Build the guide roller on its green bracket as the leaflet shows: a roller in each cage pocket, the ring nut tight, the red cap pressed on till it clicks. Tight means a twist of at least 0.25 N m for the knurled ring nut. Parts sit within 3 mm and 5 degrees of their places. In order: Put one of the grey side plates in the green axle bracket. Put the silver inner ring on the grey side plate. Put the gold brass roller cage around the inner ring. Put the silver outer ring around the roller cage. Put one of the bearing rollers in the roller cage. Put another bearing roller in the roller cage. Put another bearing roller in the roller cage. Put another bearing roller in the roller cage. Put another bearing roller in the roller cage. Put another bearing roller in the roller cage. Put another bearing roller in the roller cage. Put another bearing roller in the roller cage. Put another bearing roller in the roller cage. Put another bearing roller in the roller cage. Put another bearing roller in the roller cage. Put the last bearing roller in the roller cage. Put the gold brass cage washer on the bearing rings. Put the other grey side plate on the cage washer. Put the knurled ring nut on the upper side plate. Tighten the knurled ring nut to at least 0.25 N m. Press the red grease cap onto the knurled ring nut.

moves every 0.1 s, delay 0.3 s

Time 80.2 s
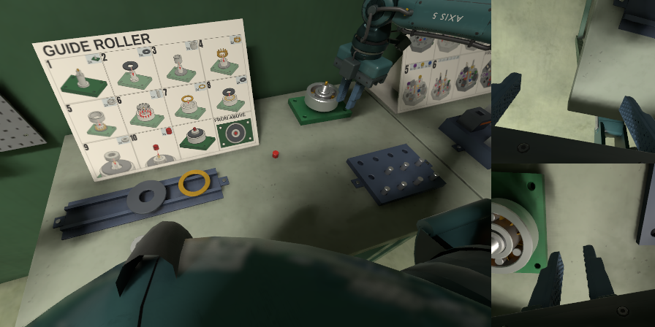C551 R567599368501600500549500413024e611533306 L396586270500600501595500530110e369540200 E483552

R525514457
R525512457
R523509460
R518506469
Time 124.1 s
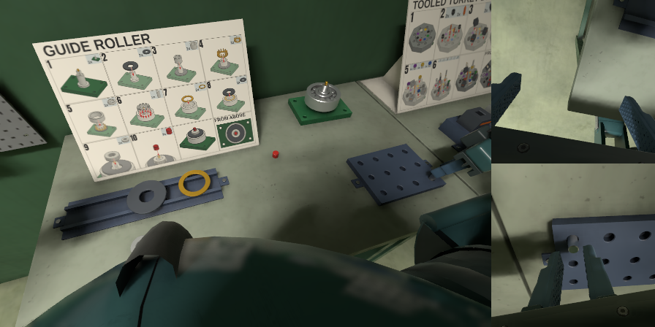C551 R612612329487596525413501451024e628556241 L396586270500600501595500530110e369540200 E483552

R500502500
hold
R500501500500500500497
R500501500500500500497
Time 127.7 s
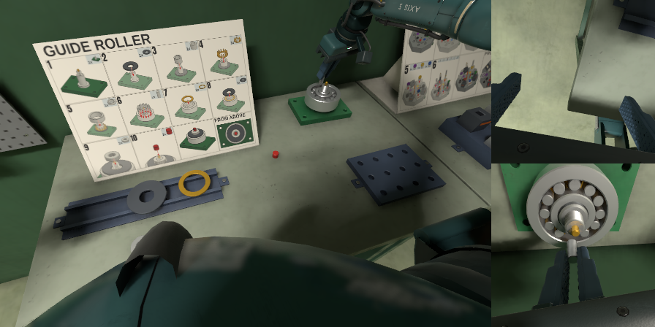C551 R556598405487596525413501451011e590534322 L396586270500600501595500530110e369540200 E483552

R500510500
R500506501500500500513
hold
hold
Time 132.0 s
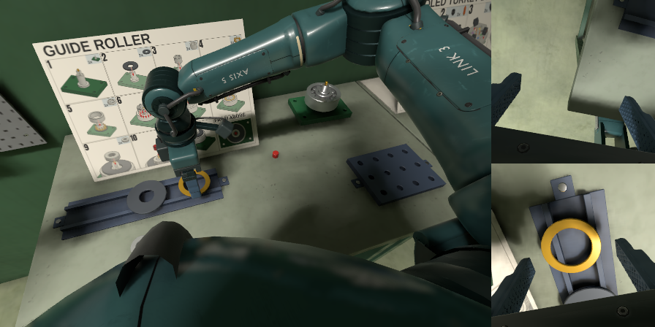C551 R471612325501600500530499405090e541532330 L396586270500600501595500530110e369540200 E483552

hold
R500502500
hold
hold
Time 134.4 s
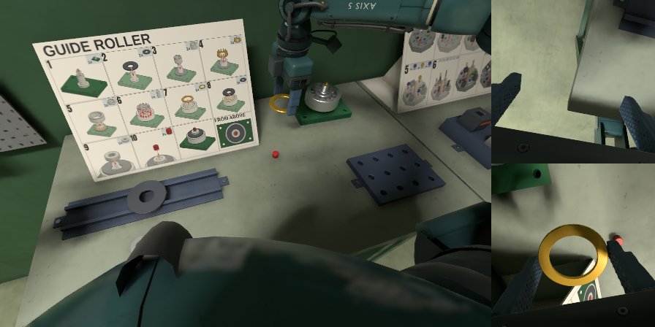C551 R527595371501600499530499405073e583528324 L396586270500600501595500530110e369540200 E483552

R540500533
R538502532
R530502526
R521502517
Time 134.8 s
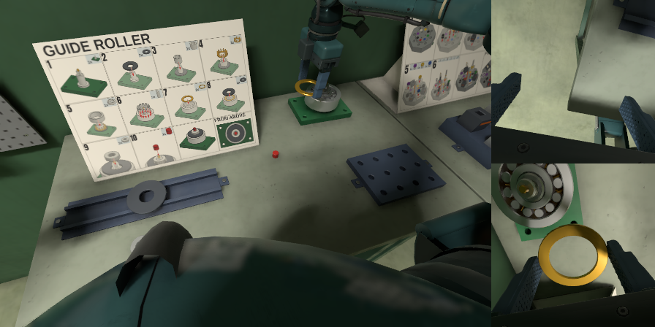C551 R544593386501600499530499405073e585529324 L396586270500600501595500530110e369540200 E483552

R510501509
hold
R499500500
hold
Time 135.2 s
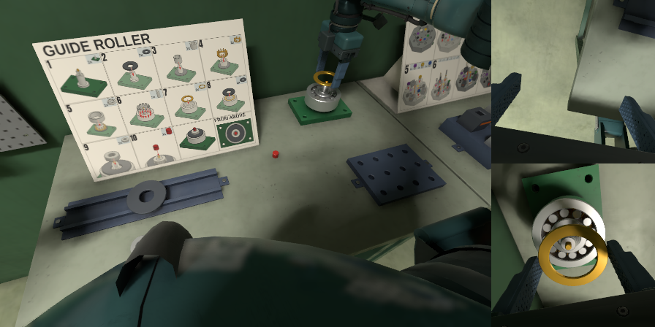C551 R558594396501600499530498405073e581532326 L396586270500600501595500530110e369540200 E483552

R500502500
R500512501
R499522501
R499525500
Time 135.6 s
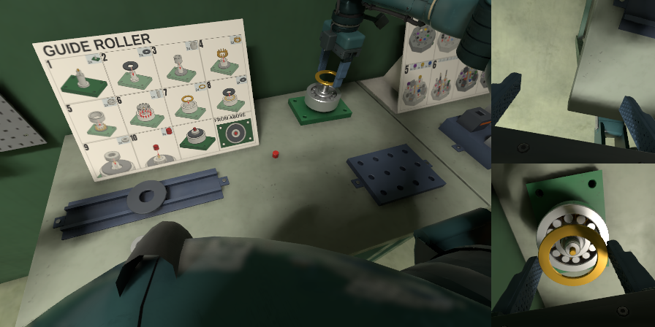C551 R558594397502600499530499405073e580532326 L396586270500600501595500530110e369540200 E483552

R500521500
R500512500
R500505500500500500512
R500501500
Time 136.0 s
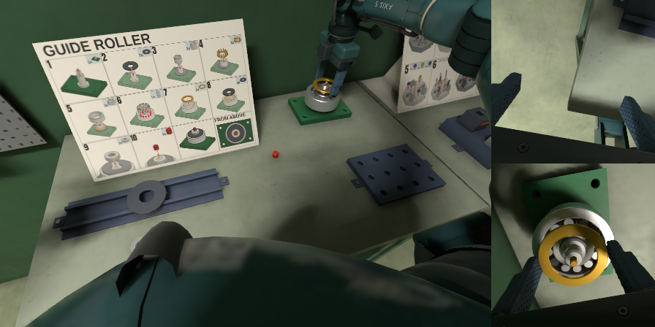C551 R558602397502600499530499405073e580536327 L396586270500600500595500530110e369540200 E483552

R500501500
R500501500500500500500
hold
hold
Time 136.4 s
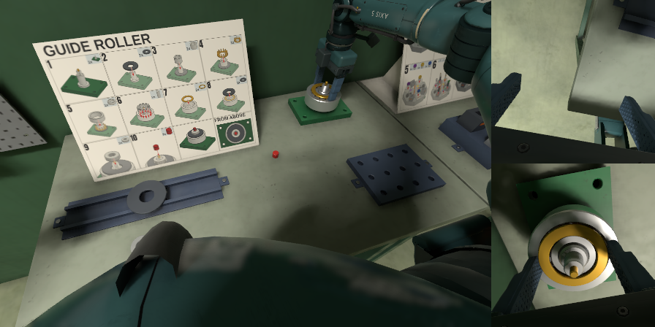C551 R558605397501600499530499405073e579537327 L396586270500600501595500530110e369540200 E483552

hold
hold
R500487499
R499471498500499500517
R495455496501498500500
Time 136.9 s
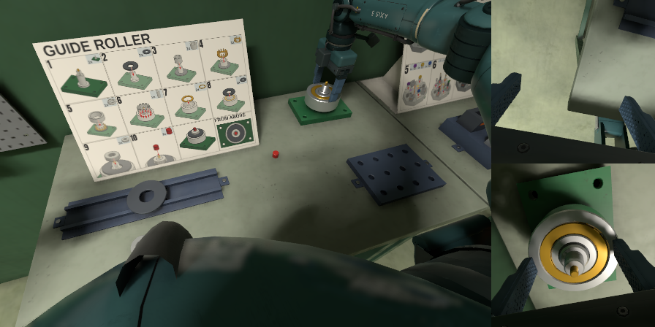C551 R558605397501600499530499405085e579537327 L396586270500600501595500530110e369540200 E483552

R489451492500498500500
R479455485500498500500
R470466478499497500500
R463481473499497500500e504484494
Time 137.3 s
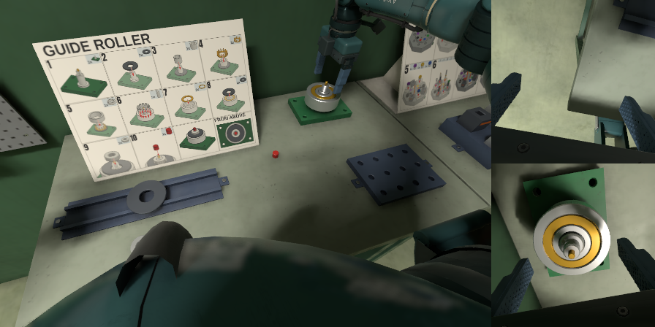C551 R557592396501600500532499405102e581530325 L396586270500600500595500530110e369540200 E483552

R458494470499498500500
R456502468500498500500
R455504467500497500500
R455505467
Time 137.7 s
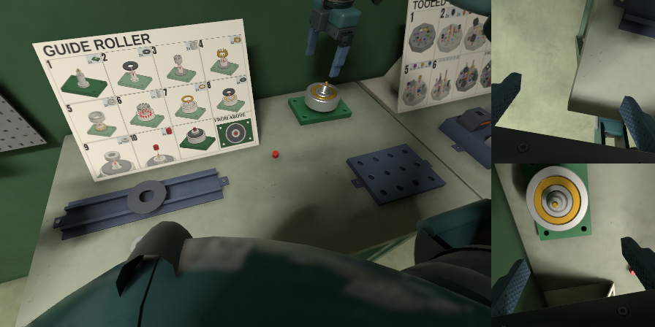C551 R543579387501600500535499406102e583523324 L396586270500600500595500530110e369540200 E483552

R455505468499498501500
R456505468499497501500
R456504468499497500500e480493505
R456504468499498500500
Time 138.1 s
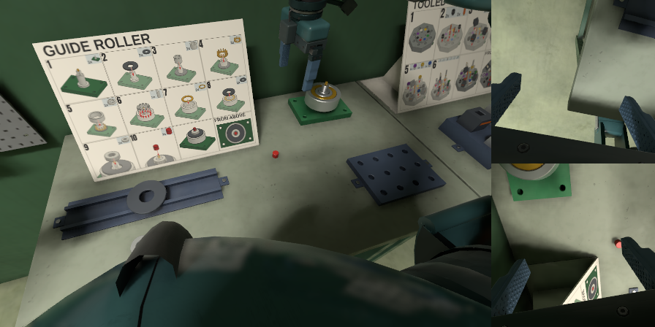C551 R527581375502600500538499407102e581522324 L396586270500600500595500530110e369540200 E483552

R455504468500498500500
R455505468500498500500
R456504468500497500500
R456504468499497501500
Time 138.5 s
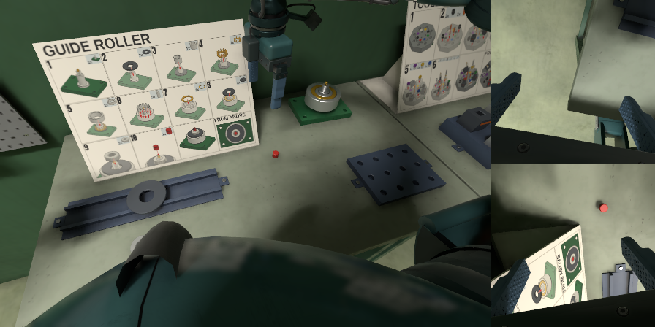C551 R506583359502600499541499409102e571520327 L396586270500600500595500530110e369540200 E483552

R456505468499498501500
R456505468500498500500e462498501
R456504468500497500500e460495498
R456504468500497500500
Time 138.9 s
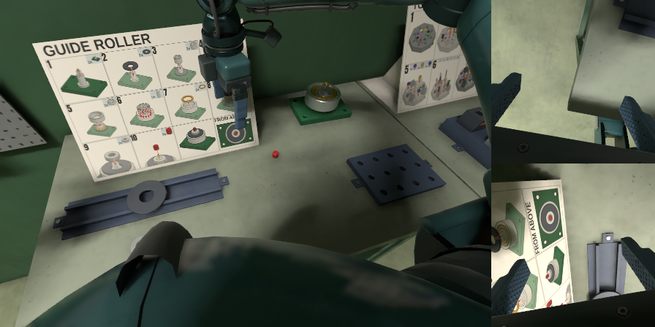C551 R487585346501600499545499411102e557520329 L396586270500600500595500530110e369540200 E483552

R456504469
R456505468500498501500
R457508469500497501500
R460518471500497500500
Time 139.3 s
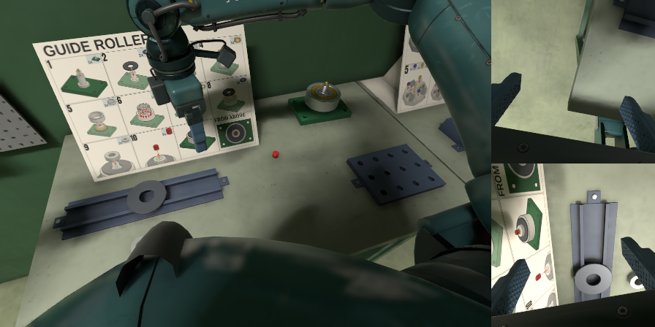C551 R468586332502600500548499412102e539519327 L396586270500600500595500530110e369540200 E483552

R465529475500498500500
R476540484500498501500
R486545491500498501500
R494539497500498500500
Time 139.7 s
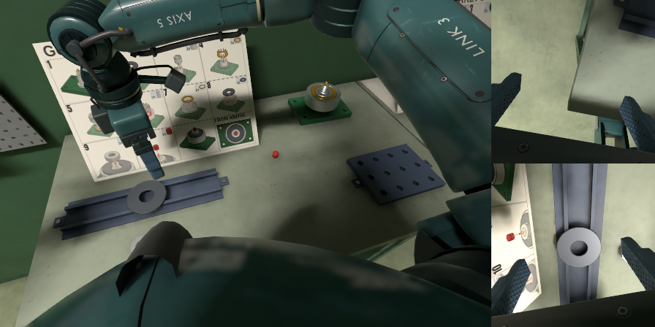C551 R452590321502600500551499414102e525522324 L396586270500600500595500530110e369540200 E483552

R498528499
R500514500500499501500
R501505500
hold
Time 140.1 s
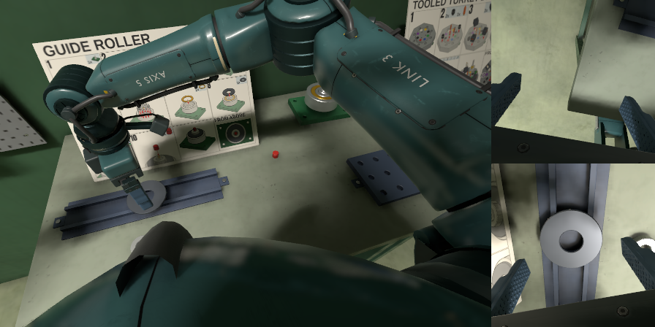C551 R445607315502600499553498415102e516532321 L396586270500600500595500530110e369540200 E483552

hold
hold
hold
R500511501
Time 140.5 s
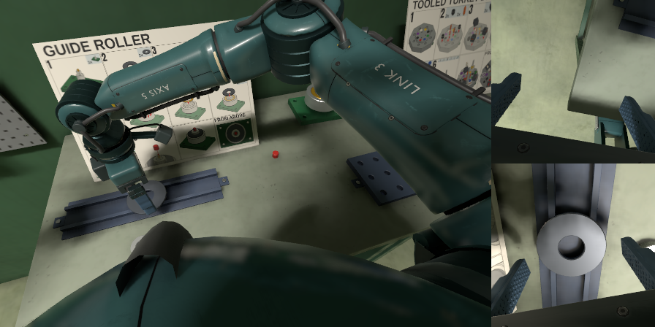C551 R445611315501600499554499416102e516534322 L396586270500600501595500530110e369540200 E483552

R499520502
R499519501
R500510500500500500480
R500504500
R500502500
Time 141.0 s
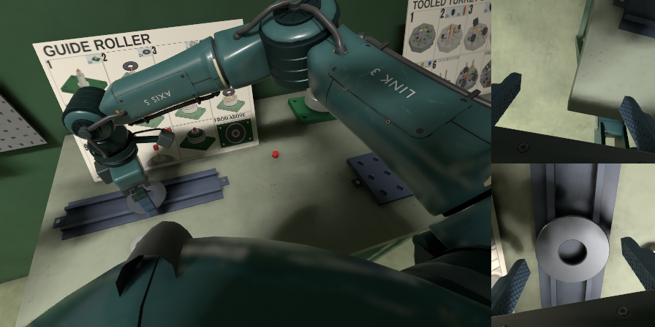C551 R445615316501600499554499416102e516536322 L396586270500600501595500530110e369540200 E483552

hold
R500501500500500500496
hold
R500501500500500500496
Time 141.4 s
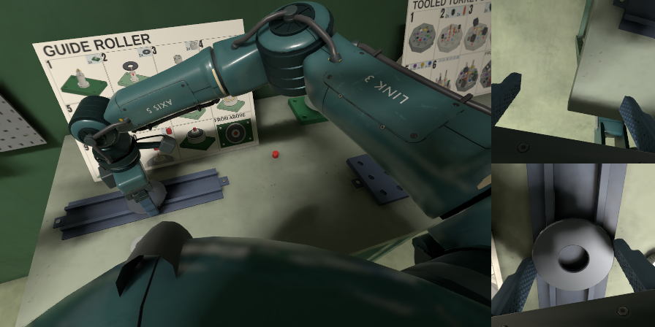C551 R445618316501600499554499416085e515538321 L396586270500600501595500530110e369540200 E483552

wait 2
R501487500
R503472501
R508458506
R515453511e518469505
R526458519e529471508
R535468524
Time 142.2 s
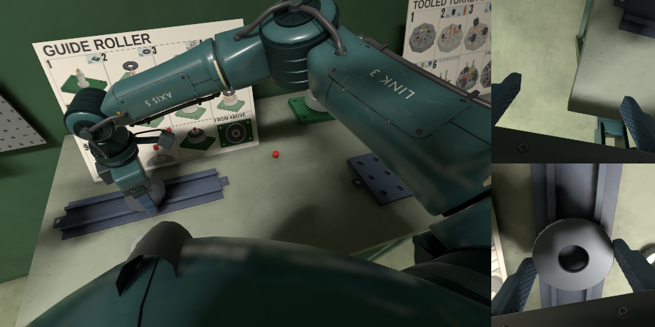C551 R446611316501600499554499416085e518532323 L396586270500600500595500530110e369540200 E483552

R542481529
R544488531
R544492532
R544492532
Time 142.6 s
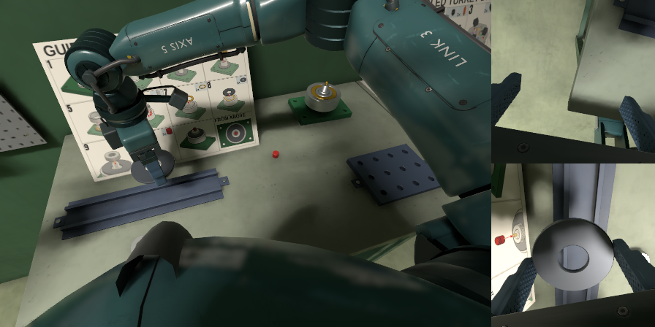C551 R458595325501600499554499416085e533523327 L396586270500600501595500530110e369540200 E483552

R545493532
R545493532
R545492532
R544492532e535497496
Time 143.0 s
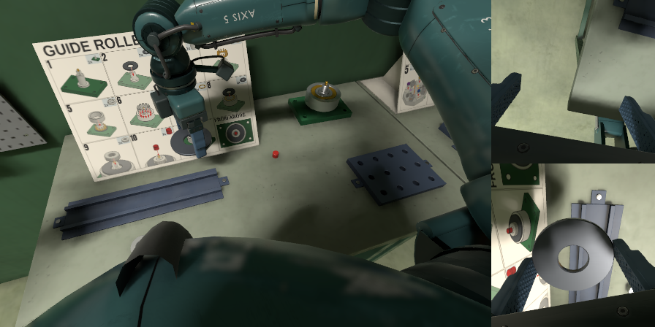C551 R477592338501600499554499416085e551522329 L396586270500600501595500530110e369540200 E483552

R545492533e534497494
R545492532
R545492532
R544492532501500500500
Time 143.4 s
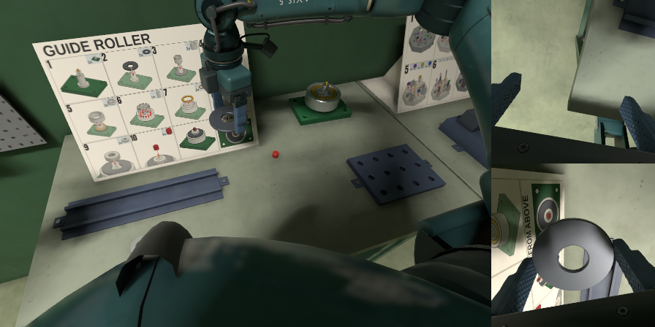C551 R496589352501600499554498416085e567522328 L396586270500600501595500530110e369540200 E483552

R544492532
R545492532
R545492532
R545493532e512501495
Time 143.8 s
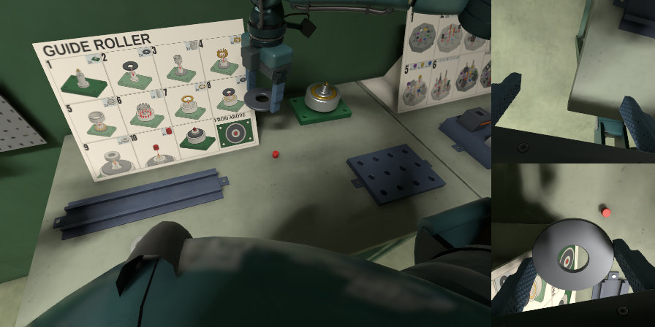C551 R512586364501600499554499416085e576523326 L396586270500600500595500530110e369540200 E483552

R544493532e506498497
R544492532
R544495532
R544501531
